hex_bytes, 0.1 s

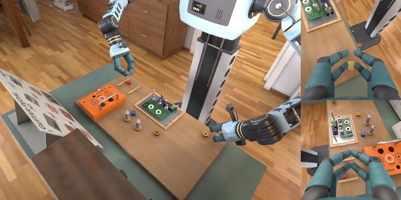R -77 533 705, 39 77 -51, -80 1 -60, 0, tips 19 -6 130, 19 7 130, -19 6 130, -19 -7 130. L 289 591 434, -22 81 54, 93 0 38, 11, tips 19 14 131, 19 -13 131, -19 -14 132, -19 15 132. Base. Camera 665, 4 71 71, 100 -5 0

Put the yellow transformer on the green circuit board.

800800800800800800FFF8008008008008008008008008008008008008E478E8028BF7FD6FBE518008008008008008008008057F2800800800800800800
